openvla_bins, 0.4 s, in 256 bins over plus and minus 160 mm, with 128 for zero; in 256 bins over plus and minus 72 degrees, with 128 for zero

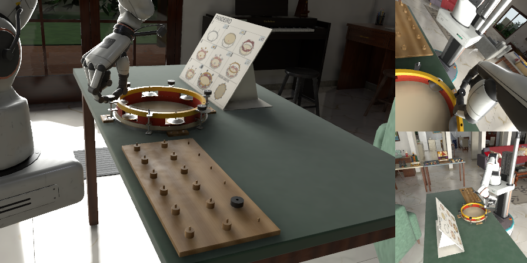R -256 -87 1145, -6 92 38, -58 28 -76, 8, tips 24 46 154, 26 85 156, 9 64 89, -15 61 80, -31 60 72. Base. Camera 426, 6 -92 -38

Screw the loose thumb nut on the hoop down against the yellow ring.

128 128 128 129 114 122 19 127 121 130 127 136 131 128 128 128 128 128 128 128 128 128 128 128 128
